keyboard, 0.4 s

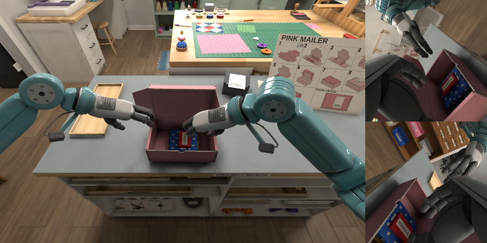R 55 381 294, -8 93 35, -100 -9 0, 38, tips 15 20 124, 21 73 125, 4 73 126. L -139 368 317, 22 93 31, -97 23 0, 78, tips 15 0 124, 21 -93 125, 4 -94 125. Base. Head 0 48. Camera 1330, 0 74 67, 100 0 0

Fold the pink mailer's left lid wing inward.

R> a94 f8 w8 l1 L> a47 f4 w36 k5 q4 l15
